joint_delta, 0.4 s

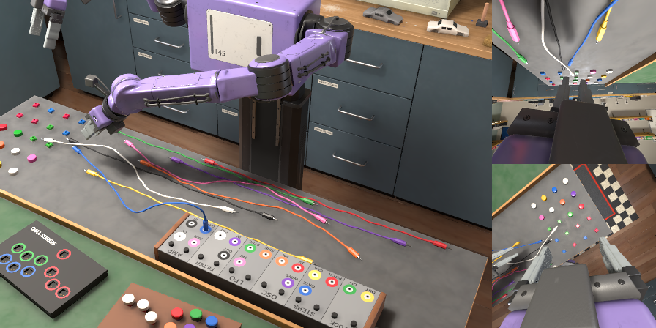R joints 65 117 139 127 66 103 -171, 353 -482 261, 39 -19 -90, -43 -90 0, 94. L joints 95 -3 77 71 107 45 -52, 475 -246 99, 2 -69 -73, 97 -15 17, 20. Torso joints 727. Base. Camera 1394 691 972, -70 -37 -62, -46 89 0

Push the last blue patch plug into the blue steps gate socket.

R501501499500501500500500 L336482572404563477393500 B500500500
